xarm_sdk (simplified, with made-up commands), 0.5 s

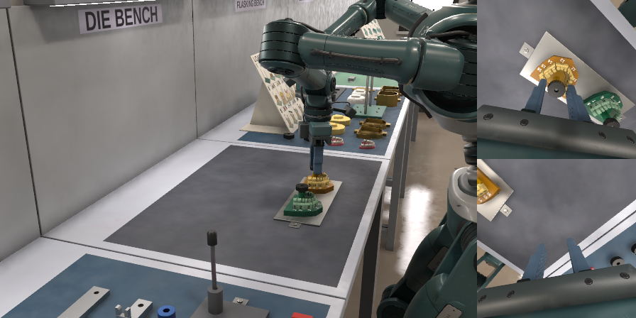R 399 -194 976, 0 0 -100, 86 -52 0, 36. L 347 4 925, 0 -1 -100, -40 92 -1, 35. Base. Camera 100 1180 1355, 34 -88 -33, -93 -36 -1
right.set_servo_cartesian([399.4, -194.1, 976.0, 179.9, -0.1, 58.8])
right.set_gripper_position(277)
left.set_servo_cartesian([346.8, 3.8, 924.6, -179.5, -0.1, -156.3])
left.set_gripper_position(267)
base.move(0.0, 0.0, 0.0)

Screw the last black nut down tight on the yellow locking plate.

right.set_servo_cartesian([399.4, -194.1, 976.0, 179.9, -0.1, 58.9])
left.set_servo_cartesian([346.8, 4.0, 924.7, -179.6, -0.5, -126.5])
base.move(0.0, -0.1, 0.0)
